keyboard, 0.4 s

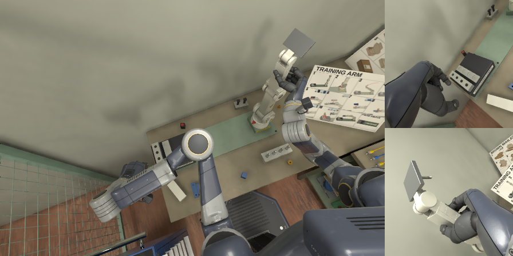R 250 579 463, -51 -1 86, 86 0 51, 21, tips 15 28 124, 20 58 123, 4 69 126, -13 57 121, -28 70 109. L -282 734 123, 0 100 0, -9 0 -100, 21, tips 15 -21 125, 15 -72 126, 6 -44 75, -10 -40 66, -21 -39 60. Base. Camera 1065, -12 91 40, 99 13 0

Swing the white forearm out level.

R> a1 w1 e16 x15
